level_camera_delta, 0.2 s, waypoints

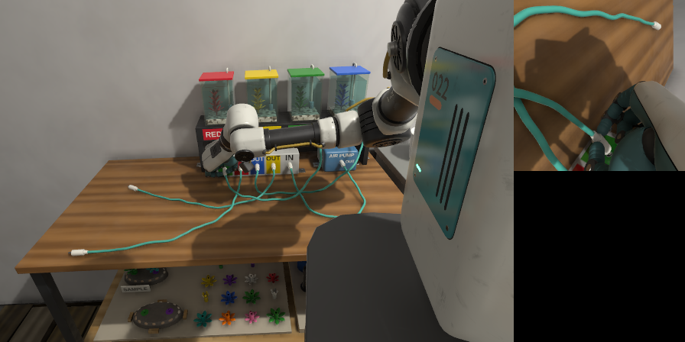R -110 441 802, 16 78 60, -96 26 -9, 2, tips 18 34 107, 19 57 107, 6 45 63, -10 43 56, -22 42 51. Base. Camera 466, -2 48 88, 100 4 0

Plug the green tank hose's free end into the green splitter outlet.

R500500501500500500498t503526482i505477482m500500500r500500500l500500500 B500500500
